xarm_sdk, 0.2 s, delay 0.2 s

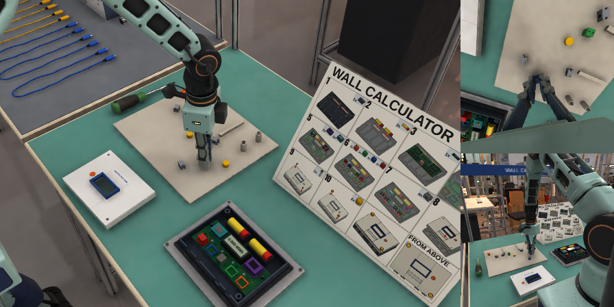R 547 -11 35, 0 1 -100, 80 61 0, 11. Base. Camera 140 -582 790, 44 52 -73, 76 -65 0
arm.set_servo_cartesian([546.9, -11.4, 35.4, 180.0, -0.4, 127.2])
arm.set_gripper_position(66)
base.move(0.0, 0.0, 0.0)

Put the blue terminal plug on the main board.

arm.set_servo_cartesian([545.4, -14.0, 56.6, 180.0, -0.4, 126.2])
arm.set_gripper_position(0)
base.move(0.2, -0.1, 0.0)
